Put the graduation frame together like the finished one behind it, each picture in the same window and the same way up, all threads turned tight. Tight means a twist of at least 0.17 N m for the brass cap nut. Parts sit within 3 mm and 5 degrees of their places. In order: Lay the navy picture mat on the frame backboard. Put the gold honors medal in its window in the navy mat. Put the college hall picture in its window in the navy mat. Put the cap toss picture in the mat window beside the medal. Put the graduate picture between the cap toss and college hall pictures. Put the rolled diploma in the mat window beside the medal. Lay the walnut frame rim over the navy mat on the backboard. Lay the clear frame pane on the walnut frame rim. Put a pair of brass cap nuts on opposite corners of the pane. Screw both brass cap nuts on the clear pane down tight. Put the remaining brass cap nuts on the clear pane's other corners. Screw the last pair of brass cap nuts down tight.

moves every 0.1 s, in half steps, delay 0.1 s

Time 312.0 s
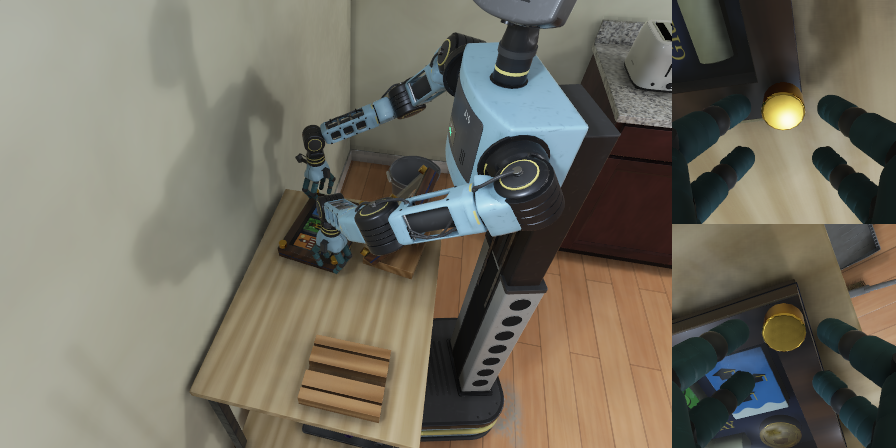C547 R481758526504600497564500577037t519473631i519526631m481526631r481473631e550674535 L492758450497600495587500451037t519527631i519473631m481473631r481527631e522660395

R501500499500510500500t500504500i500496500m500496500r500504500 L511498494500442500500
Rt500503501i500497501m500497501r500503501 Lt500495500i500505500m500504500r500495500
Rt500502501i500503501m500499501r500502501 Lt500495500i500505500m500504500r500495500
Rt500503501m500497501r500503501 L503500497500494500500t500495500i500505500m500504500r500495500
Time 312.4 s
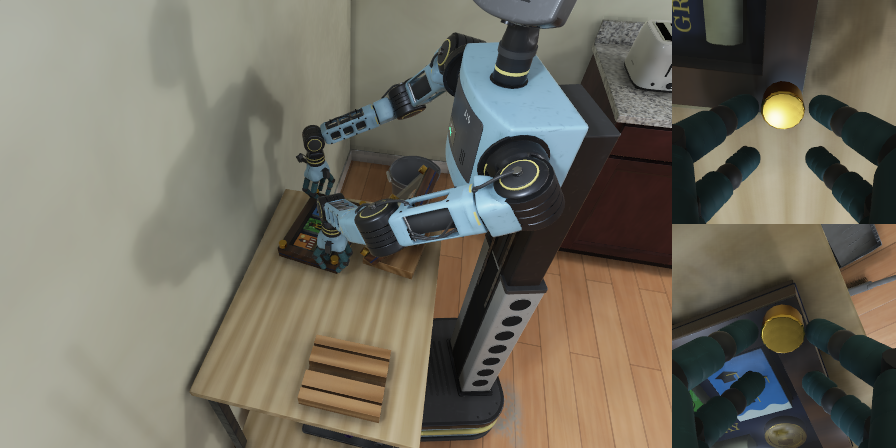C547 R481758526504600497567500574026t519478631i519520631m481520631r481480631e550675535 L493758450499600495596500474027t519521631i519478631m481477631r481522631e522661395

Rt500504500m500496500r500504500 Lt500495500i500505500m500504500r500495500
Rt500505500m500496500r500504500 Lt500501500i500501500m500504500r500495500
Rt500501500m500495500r500505500 Lt500501500m500504501r500495500
Rm500496500r500504500 Lm500504501r500495500
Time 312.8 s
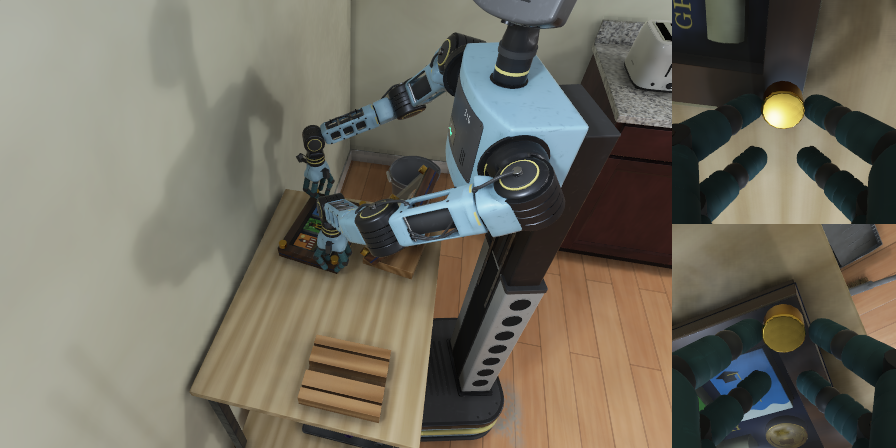C547 R481758526504600497568500574025t519481631i519522631m481515631r481484631e550675535 L493758450499600495597500475023t519519631i519480632m481482631r481516631e522661395

Rm500496500r500504500 Lm500505500r500495500
Rt500509497i500488497m500489496r500511496 Lm500506500
Rt500521491i500471487m500474485r500526485 Lt500493498i500511497m500510496r500491496
Rt500531483i500459474m500463471r500537471 Lt500480492i500530486m500526485r500474485
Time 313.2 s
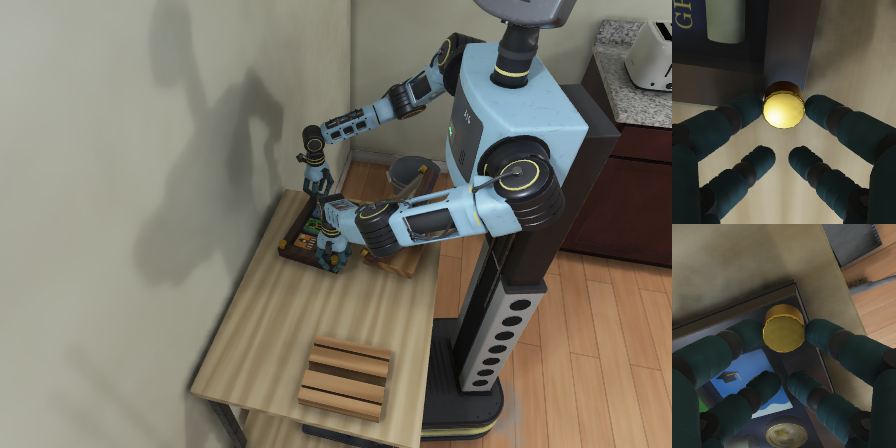C547 R481758526504600496568500574020t519482631i519518630m481507629r481493629e550675535 L493758450499600495597500475023t519519631i519480631m481488631r481510631e522661395

Rt500532481i500458470m500465470r500535470 Lt500471484i500543471m500537471r500463470
R501496499500506500500t500532481i500458470 L501498499500506500500t500469481i500545466m500536469r500465468
R497496497501538501500 L497498500500538500500t500469482i500546466r500465469
R493496493501570501500 L492498503500570500500
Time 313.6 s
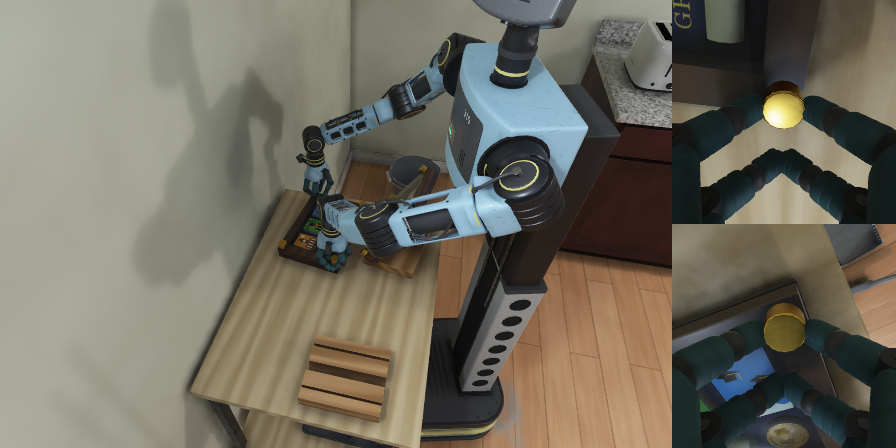C547 R481758526504600496570500571017t518484630i519517630m481504628r481495628e550675534 L493758450499600495596500471017t518516630i519483631m481494628r481504628e522661395

R493496493501570501500 L492498503500568500500
Rt501524488i500466480m500472480r500528480 L496498502500546500500t500476488i500537477m500529479r500472479
Rt501509497i500487495m500490494r500510494 Lt499491497i500514495m500511495r500489495
Rt500498500i500501500m500501500r500499500 Lt499501500i500499500m500499500r500501500
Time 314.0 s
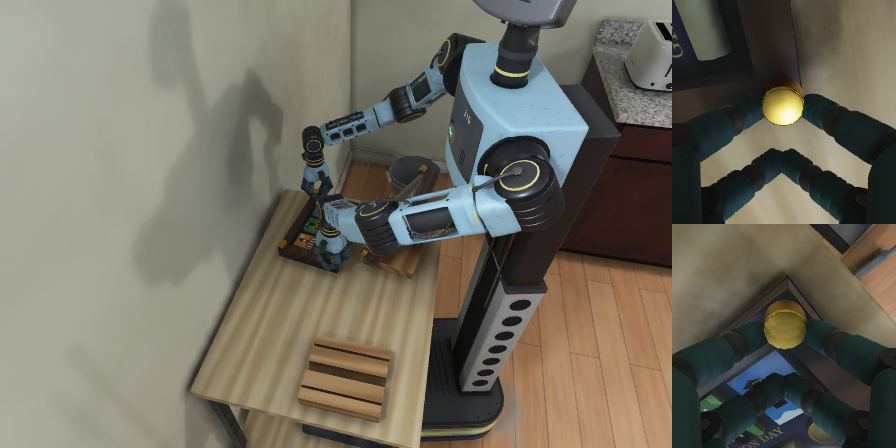C547 R480758525503600496588500548017t518484630i519518630m481505628r481495628e550676533 L492758450497600495584500445017t519516630i519483631m481494628r481504628e522660396

Rt500496500i500503500m500503500r500497500 Lt499503500i500497500m500497500r500503500
Rt500495500i500505500m500504500r500496500 L503498500t500505500i500495500m500495500r500504500
Rt500489501i500511501m500516502r500484502 Lt500512500i500490499m500485501r500517501
Rt500491501i500509501m500517503r500483503 Lt500510501i500489500m500484502r500518502
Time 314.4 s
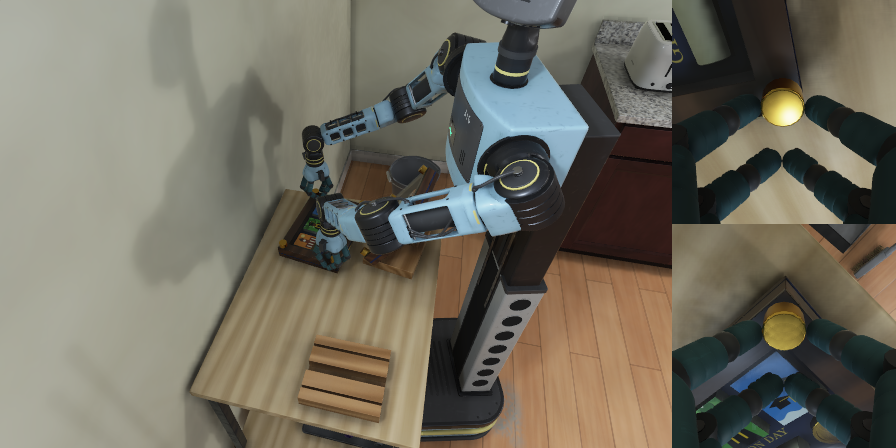C547 R480758525502600496589500547030t518477630i519524630m481511629r481488629e550676533 L492758451497600495583500444030t519523630i519476631m481487629r481511629e522660396

Rt501496501i500503501m500514502r500486502 Lt500504501i500496500m500487502r500515502
Rm500508501r500492501 Lr500508501
Li500502500m500496501r500505501
Rm500503501
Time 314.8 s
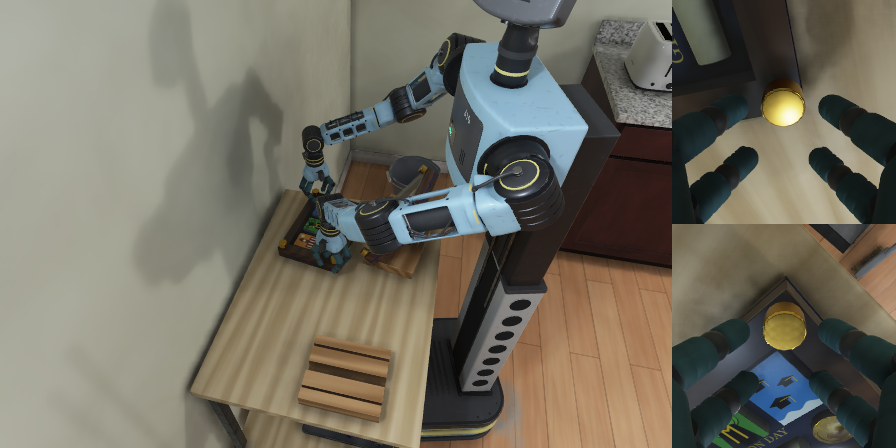C547 R480758525502600496588500547038t519473631i519527631m481525631r481474631e550676533 L492758450497600495583500444039t519527631i519472631m481474631r481526631e522660396

Rm500502500
Rr500499500 Lm500499500
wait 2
R503482500 L503482497
R504464498499500501500t500494500i500506500m500506500r500494500 L503464497501500501500t500506500i500494500m500494500r500506500
R507444498500500506500t500489500i500511500m500511500r500489500 L504446496504500504500t500511500i500489500m500489500r500511500
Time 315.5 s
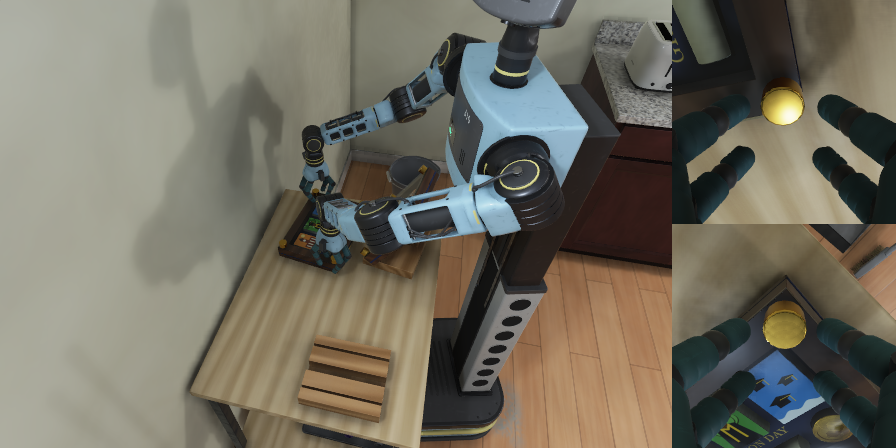C547 R480756525502600496588500547040t519472631i519528631m481528631r481472631e551676533 L492756450497600495583500444040t519528631i519472631m481472631r481528631e521659395

R511430500501500514500 L508432491510500509500
R524410498501500531500 L516410479524500522500i500494500
R537392496502500551500e628484555 L524392471537500534500e460436360
R545386492503500559500e650490537 L534386466544502541500
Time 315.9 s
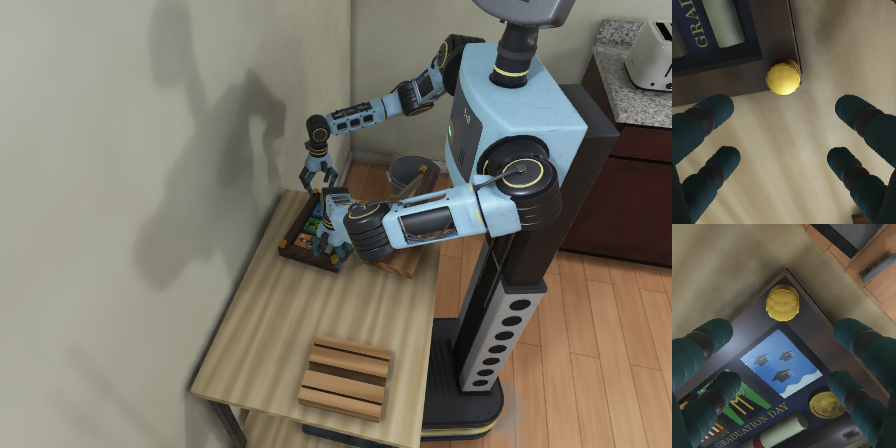C547 R482744525489599496588511546059t519462631i519537631m481537631r481463631e562674541 L492744449487599504582513444059t519538631i519463631m481463631r481537631e514651381

R545390492503500559500e649500509 L535392467544502538500
R535412497503500547500e616506489 L530414476537500528500
R523440502504500531500e578508482 L519442485526500519500
R510468504e542508484 L508468494
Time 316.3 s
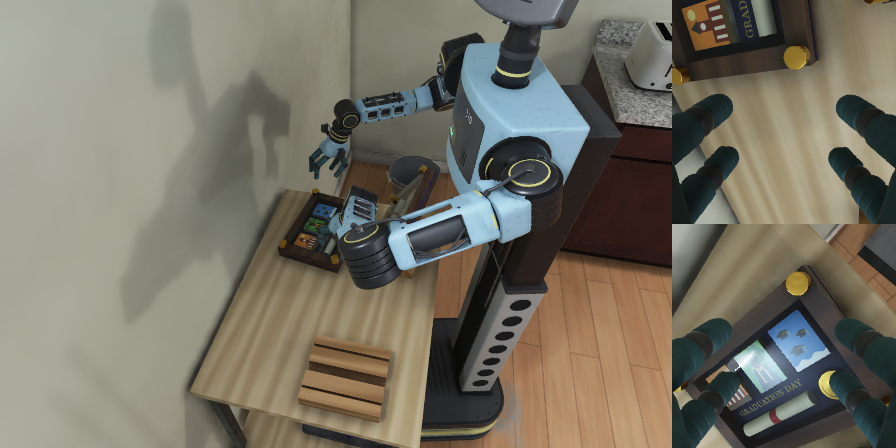C547 R487730524463593497581534547059t519462631i519537631m481538631r481463631e582674542 L497730445470592525577538449059t519538631i519462631m481463631r481537631e513645363

R504486504502500507500
hold
hold
hold
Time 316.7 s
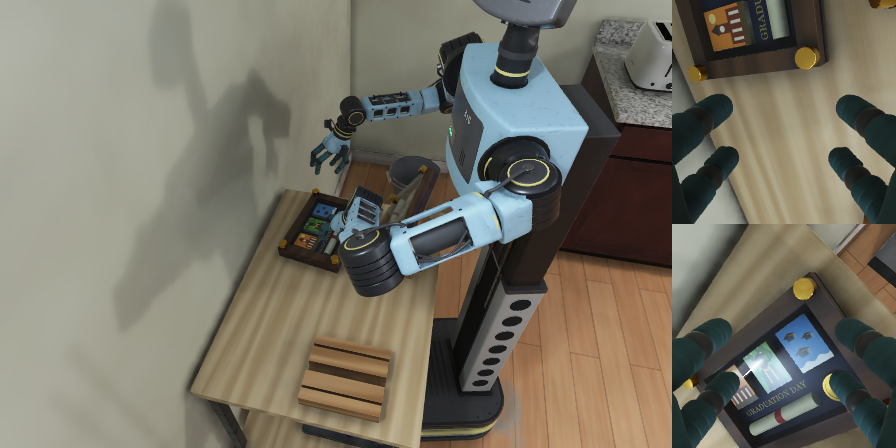C547 R487728525460592498580536547059t519462631i519537631m481538631r481463631e584674541 L497728445469591527576541450059t519538631i519462631m481463631r481537631e514645361

hold
hold
hold
R501500499 L501500499
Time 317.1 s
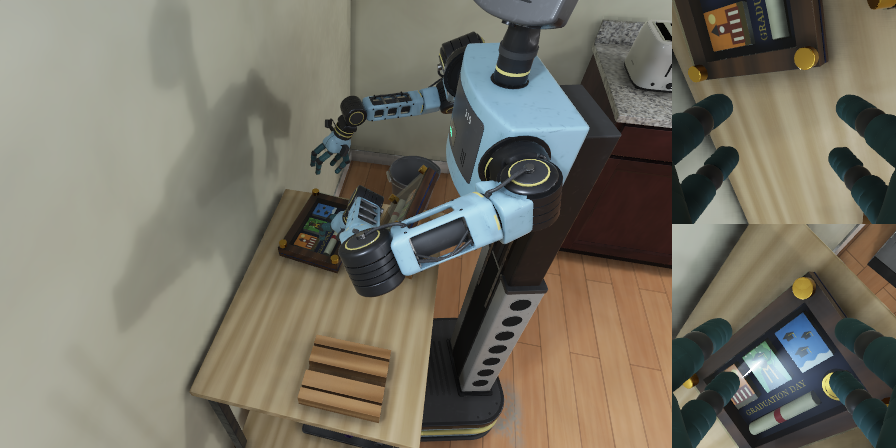C547 R487728525460592498580536547059t519462631i519537631m481538631r481463631e584674541 L497728445469591527576541450059t519538631i519462631m481463631r481537631e514645361

L501500499
R503500497
hold
L503500497
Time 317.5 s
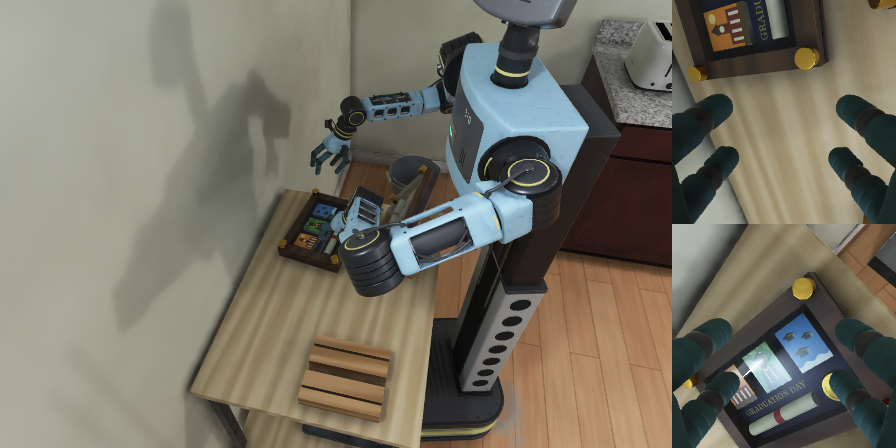C547 R487728525460592498580536547059t519462631i519537631m481538631r481463631e584674541 L497728445469591527576541450059t519538631i519462631m481463631r481537631e514645361

hold
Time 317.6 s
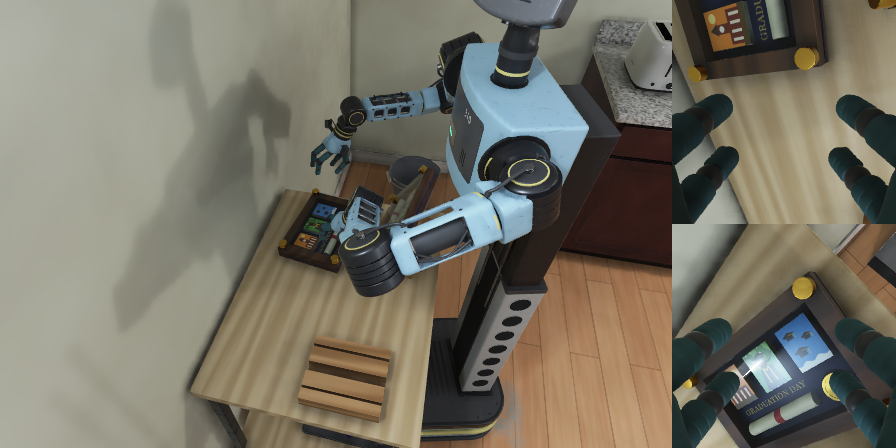C547 R487728525460592498580536547059t519462631i519537631m481538631r481463631e584674541 L497728445469591527576541450059t519538631i519462631m481463631r481537631e514645361

hold
hold
R501498499
done
